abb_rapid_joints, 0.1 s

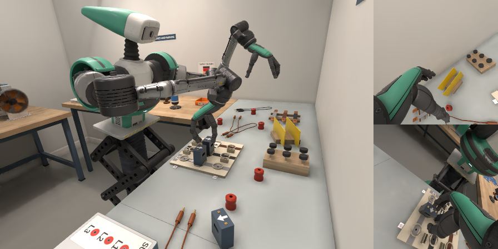R joints 102 30 -91 89 116 -105 -118, 450 -95 914, 14 -1 -99, -99 0 -14, 41, tips 15 19 124, 24 75 126, 7 75 126, -10 41 66, -21 39 59. L joints 76 42 -28 102 51 -107 30, 565 249 1087, 0 0 -100, -100 0 0, 96, tips 15 12 123, 21 -106 124, 4 -106 125, -13 -107 122, -28 -104 102. Torso joints 200. Base. Camera 718 -676 1216, -47 81 -36, 87 49 -6
T_ROB_R: MoveAbsJ [102.1,30.0,-91.0,88.5,116.3,-105.2,-118.0], vmax, fine, tool0;
T_ROB_R: g_MoveTo 41.1;
T_ROB_R: Set_thumb [15.3,18.8,124.2];
T_ROB_R: Set_index [23.9,74.6,125.6];
T_ROB_R: Set_middle [6.7,75.2,125.9];
T_ROB_R: Set_ring [-9.8,40.5,66.1];
T_ROB_R: Set_little [-21.5,38.8,59.5];
T_ROB_L: MoveAbsJ [76.4,41.6,-27.5,102.5,50.8,-107.4,30.3], vmax, fine, tool0;
T_ROB_L: g_MoveTo 96.0;
T_ROB_L: Set_thumb [15.1,12.0,123.1];
T_ROB_L: Set_index [21.1,-105.7,124.2];
T_ROB_L: Set_middle [4.0,-106.2,125.3];
T_ROB_L: Set_ring [-12.5,-106.9,121.5];
T_ROB_L: Set_little [-28.1,-104.4,102.2];
Set_torso [199.8];
Set_base [0.0,0.0,0.0];

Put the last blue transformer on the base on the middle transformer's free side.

T_ROB_R: MoveAbsJ [101.8,31.0,-90.9,87.9,116.5,-104.7,-116.6], vmax, fine, tool0;
T_ROB_R: g_MoveTo 43.1;
T_ROB_R: Set_thumb [15.4,18.1,124.2];
T_ROB_R: Set_index [23.8,76.0,124.8];
T_ROB_R: Set_middle [6.7,76.3,124.9];
T_ROB_R: Set_ring [-9.9,40.6,65.8];
T_ROB_R: Set_little [-21.3,38.8,59.5];
T_ROB_L: MoveAbsJ [76.3,41.5,-27.6,102.5,50.7,-107.4,30.3], vmax, fine, tool0;
Set_base [0.1,0.0,0.0];
